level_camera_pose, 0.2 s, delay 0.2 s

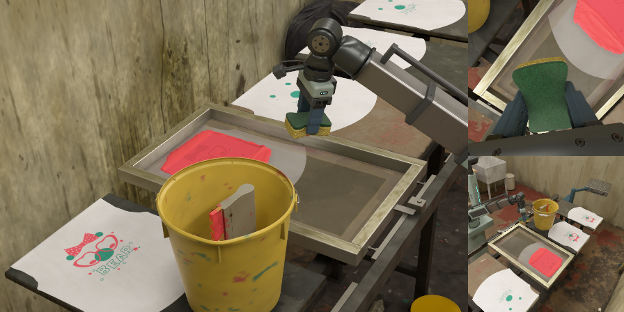R 121 825 1414, -16 98 7, -28 -12 95, 51. Camera 1091, -3 54 84, 100 6 0
R530706603484598507472488595051

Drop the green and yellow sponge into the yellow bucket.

R511694584481598504454487588048
